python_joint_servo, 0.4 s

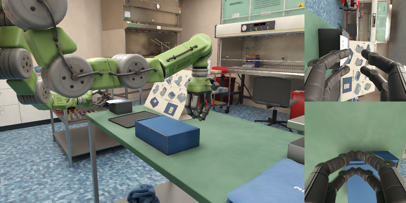R joints -4 19 59 31 126 140 -50, 608 -162 141, 0 0 -100, -100 1 0, 0, tips 19 -6 146, 18 7 146, -18 7 146, -18 -6 147. L joints 58 -34 69 42 111 -50 88, 494 540 113, 96 27 -6, 7 0 100, 19, tips 18 18 147, 18 -17 147, -18 -18 147, -18 18 147. Torso joints 751. Base. Camera 6 -784 383, 52 82 -21, 84 -54 -1
right.servo_j([-0.069, 0.335, 1.025, 0.539, 2.199, 2.442, -0.867])
right.gripper.move(0.000)
right.move_thumb(0.019, -0.006, 0.146)
right.move_index(0.018, 0.007, 0.146)
right.move_middle(-0.018, 0.007, 0.146)
right.move_ring(-0.018, -0.006, 0.147)
left.servo_j([1.014, -0.585, 1.203, 0.736, 1.942, -0.873, 1.532])
left.gripper.move(0.019)
left.move_thumb(0.018, 0.018, 0.147)
left.move_index(0.018, -0.017, 0.147)
left.move_middle(-0.018, -0.018, 0.147)
left.move_ring(-0.018, 0.018, 0.147)
torso.move(0.751)
base.move(0.000, 0.000, 0.000)

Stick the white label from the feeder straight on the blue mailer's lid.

right.servo_j([-0.068, 0.333, 1.028, 0.539, 2.198, 2.442, -0.868])
right.move_thumb(0.019, -0.004, 0.145)
right.move_index(0.018, 0.003, 0.145)
right.move_middle(-0.018, 0.003, 0.144)
right.move_ring(-0.018, -0.002, 0.145)
left.servo_j([0.986, -0.355, 0.954, 0.650, 2.153, -0.890, 1.337])
left.gripper.move(0.006)
left.move_thumb(0.018, 0.011, 0.145)
left.move_index(0.018, -0.007, 0.144)
left.move_middle(-0.018, -0.006, 0.143)
left.move_ring(-0.018, 0.008, 0.144)
